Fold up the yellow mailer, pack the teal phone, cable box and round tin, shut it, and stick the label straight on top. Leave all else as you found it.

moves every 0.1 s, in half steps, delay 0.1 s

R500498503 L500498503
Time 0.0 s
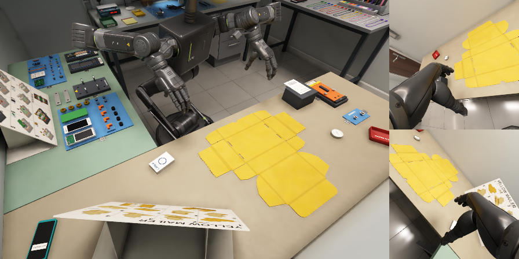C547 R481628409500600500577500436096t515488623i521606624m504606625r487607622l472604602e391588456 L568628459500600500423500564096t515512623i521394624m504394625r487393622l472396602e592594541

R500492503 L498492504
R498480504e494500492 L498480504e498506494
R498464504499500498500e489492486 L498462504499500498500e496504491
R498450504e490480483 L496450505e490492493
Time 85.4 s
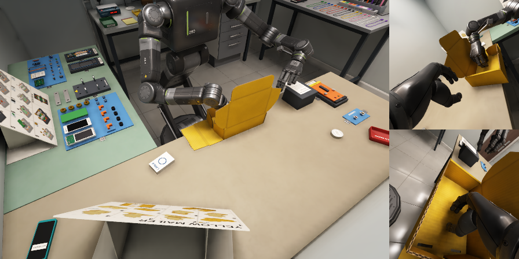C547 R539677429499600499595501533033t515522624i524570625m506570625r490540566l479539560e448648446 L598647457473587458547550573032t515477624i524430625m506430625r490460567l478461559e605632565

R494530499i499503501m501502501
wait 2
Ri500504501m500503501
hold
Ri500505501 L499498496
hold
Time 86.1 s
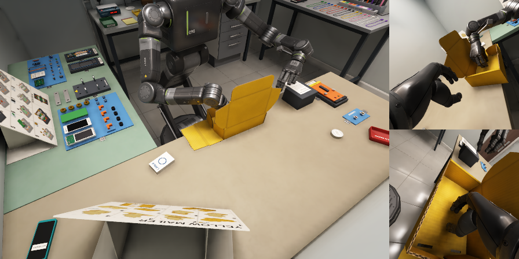C547 R539677429499600499594501533034t515522624i524570625m506571625r490540566l479539560e448648446 L598647457473587458547550573032t515477624i524430625m506430625r490460567l478461559e605632565

Rm500503501 L501500494
Ri500506501
Rt501501501i500506502
L501500494
Ri500507502m500503502 L514504479500498500500
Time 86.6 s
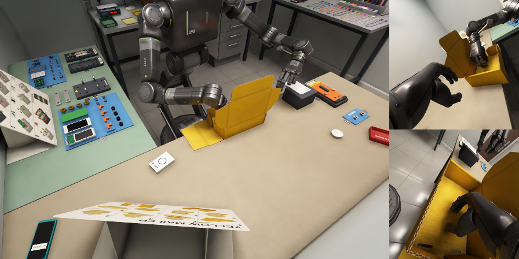C547 R539677429499600499594501533034t515522624i524570625m506571625r490540566l479539560e448648446 L598647457473587458547550573032t515477624i524430625m506430625r490460567l478461559e605632565

Rm500503501 L531510454
L530514430500496500500
L515518414
Ri500508501 L488514424
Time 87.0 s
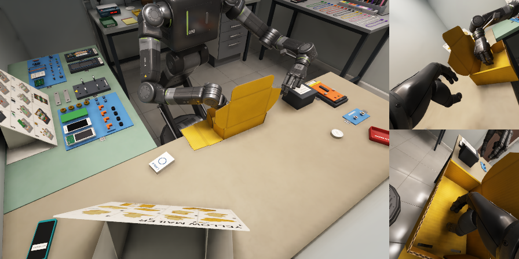C547 R539677429500600499594501533034t515522625i524570625m506572625r490540566l479539560e448648446 L602649449473586457546550573032t515477624i524430625m506430625r490460567l478461559e604632556

Rt502500500 L460506450
Rm500502501 L452502489e498506507
Ri499508501 L457502520
Rt501500500 L463504538500494500500
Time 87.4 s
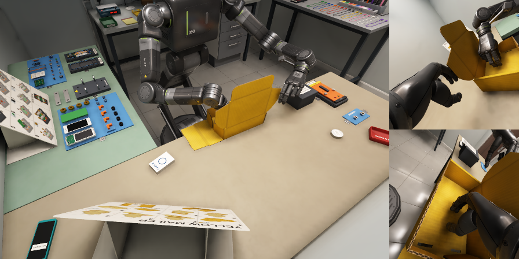C547 R539677429500600499594501533034t515523625i524570625m506572625r490540566l479539560e448648446 L595651440474587457546550574032t515477624i523430625m506430625r490460567l478461559e602633551

L460506540501490502500
Ri500508502m500502501 L453506533503482500500
R494532499t501500500m500502501 L444506522502476499500
L436504508500472500500i501499500
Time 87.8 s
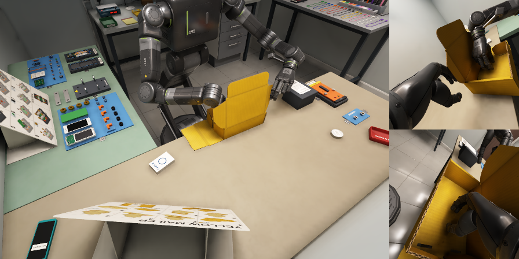C547 R539677429500600499594500533036t515521625i523573626m506572625r490540566l479539560e448648446 L588652447477587456540549577032t515477624i523431625m506430625r490460567l478461559e603635560

Ri501505501 L432502493500470500500
Rt501502499 L439500479500474500500
Ri501504500m500501500 L449498469498478501500i502498500
L471498475500484500500
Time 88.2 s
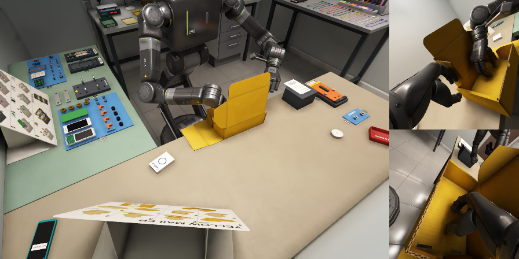C547 R539677429501600500594499533037t516521624i523574626m506572626r490540566l479539560e448648446 L575652447487587452523549584031t515477624i523431625m506430625r490460567l478461559e600639564

Rt500501500i501502500 L489500486
Rt500506500i500496500m500496499r500500499l500500499 Li500498500
Rt500514498i499491499m499492498r500500497l500500497
Rt501523494i499486497m499488496l501500497 Li500499501m501499501
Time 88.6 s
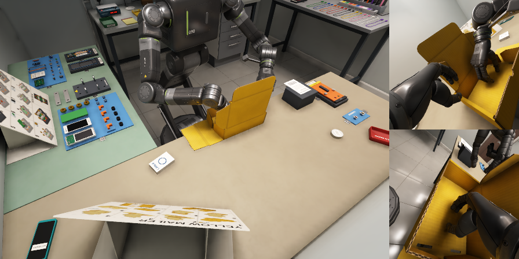C547 R539677429501600499595499533037t516521624i524574625m507573625r490540566l479539559e448648446 L571652444490587451517550585032t515477624i525430625m506431625r490460567l478461559e596644561

Rt501523494r500500497
Rt499490502i501499501m501506502r500500502l500500502 Lt500501500i500498500m501497500
Rr500500502l500500502 L510500517502504499500i499498500
Ri501502502 L523500540503512498500
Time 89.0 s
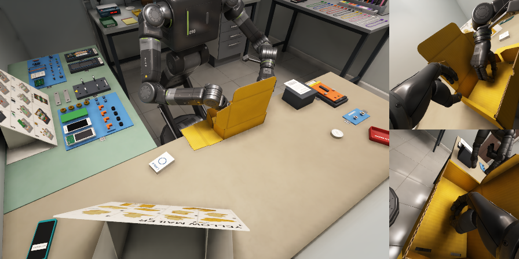C547 R540678430501600500595499532020t516534622i523570624m506566624r490540564l479539558e448648446 L572652444490587451517550585033t515477624i524429626m507429625r490460567l478461559e597643562

Rt499489502m500504501r500500501l500500501 L521500552508526497500m500499500
Rt500489502i500500502r500500501 L509502546512542496500m499501500
Rt500489502 L495498536515550494500i500501500
Rt500489502 L482494526518552491500
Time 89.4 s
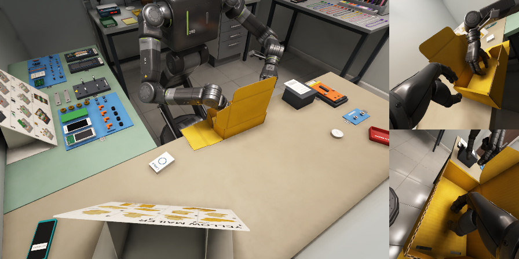C547 R540677429501600500595499532029t515527623i524572625m506571625r490540566l478539559e448648446 L575652454484589458533545583035t515477624i524427626m507428625r490460567l478461559e604634568

Rt500490502i501501501 L465488507524544489500
R489530498 L448482484528530484500
R486508498t499491501 L443480471528516481500
R482480496m500499500e499498496 L443482465526508481500
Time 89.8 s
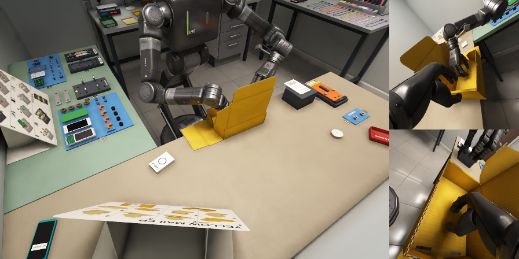C547 R540677429501600500595499532034t515523624i524571626m506572625r490540566l478539559e448648446 L568650457482596478561528574034t515478624i524428626m506429625r490460567l478461559e608627557

R479436496502502496500t500498500 L448498464521504482500
R478396494504508485500t500505499i500499499 L449522466518502484500
R464388489505516476500t500506499 L456554465516500485500
R448400481507522470500t500505499 L461580462515500486500
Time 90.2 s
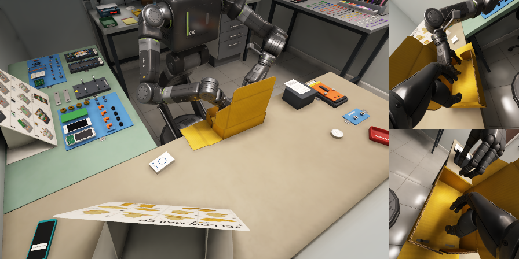C547 R535663428506600501596494529038t515518625i524572626m506571625r490540566l478539559e443646444 L556652449496600496567505574034t515478624i524428626m506429625r490460567l478461559e603624535

R429432469506528465500 L476590465508500491500
R413462458507532462500 L491588474
R414480460506532465500e404520565 L500572487
R429486466503528470500e428520564 L500554497
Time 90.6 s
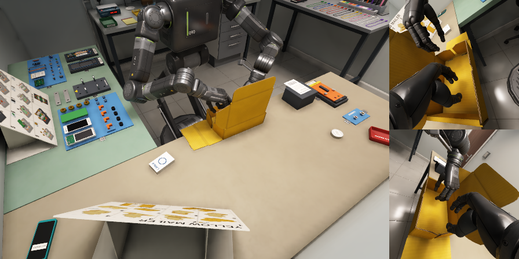C547 R523650422528596502595472511035t515522624i524572626m506571625r490540566l478539559e428647449 L553669443501600502567497575034t515478624i524428626m506429625r490460567l478461559e597629530

R457492480501518482500 L501542502
R481498492 L502542503
L502528503
hold
